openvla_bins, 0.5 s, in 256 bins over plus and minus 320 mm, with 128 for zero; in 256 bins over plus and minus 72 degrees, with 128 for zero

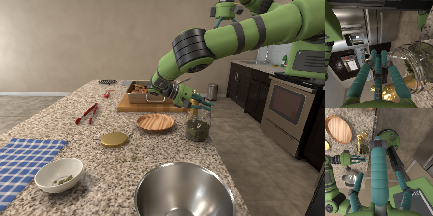R 267 -302 791, -1 93 36, 70 -25 67, 102. L 191 -9 717, 93 34 13, -33 94 -12, 15. Camera 403, 1 -93 -36

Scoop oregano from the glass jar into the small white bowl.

128 128 128 128 128 128 255 124 131 130 131 124 144 0
